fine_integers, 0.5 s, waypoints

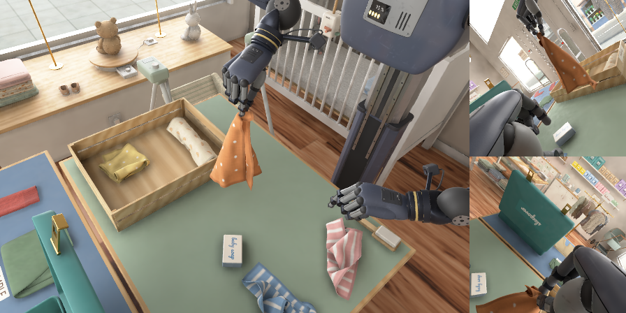R 479 -87 1154, 20 4 -98, 96 17 21, 0, tips 14 36 124, 18 49 125, 6 45 62, -10 43 56, -22 42 51. L 393 174 988, 30 -43 -85, -48 70 -53, 22, tips 15 -21 125, 15 -73 126, 6 -43 75, -10 -40 66, -22 -39 60. Base. Camera 872 328 1604, -46 -51 -72, -76 65 3
47929,-8684,115376,19328,22921,2407,0,1400,3563,12438,1797,4920,12507,636,4495,6247,-1010,4283,5570,-2177,4185,5075,39343,17364,98806,-8566,27427,-7802,2229,1501,-2078,12473,1499,-7281,12569,615,-4334,7462,-988,-4019,6584,-2156,-3905,5951,0,0,0

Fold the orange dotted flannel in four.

47927,-8683,115381,19329,22920,2407,0,1658,5350,11810,2005,3081,11656,637,4469,6309,-1024,4308,5536,-2107,4102,5150,44537,12720,100453,-10627,29070,-8509,2815,1501,-1678,12473,1499,-7681,12569,600,-4329,7478,-969,-4016,6570,-2150,-3920,5964,-25,-1,14
